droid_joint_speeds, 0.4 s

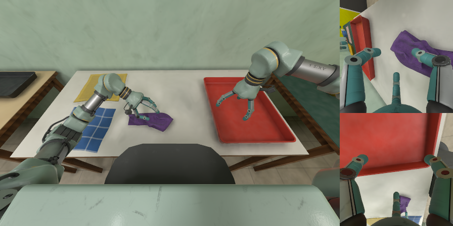R joints 92 60 -91 113 -124 110 56, 444 -311 158, 0 0 -100, -79 62 0, 133, tips 0 -75 147, 64 37 147, -65 37 146. L joints 43 35 -38 99 -119 105 132, 455 92 94, -16 -71 -69, -54 65 -54, 77, tips 0 46 147, 40 -23 146, -40 -23 146. Torso joints 332. Base. Head 0 54. Camera 98 -1 587, 58 0 -82, 0 -100 0

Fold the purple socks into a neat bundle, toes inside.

[0.00, 0.00, 0.00, 0.00, 0.00, 0.00, 0.00, 0.07, 0.000, 0.000, 0.000, 0.000, 0.000, 0.000, 0.000, 0.000, 0.000, 0.41, -0.13, -0.44, -0.12, -0.09, 0.26, -0.78, 0.46, 0.000, 0.000, 0.000, 0.000, 0.000, 0.000, 0.000, 0.000, 0.000, 0.001, 0.000, 0.000, 0.000, 0.00, 0.00]
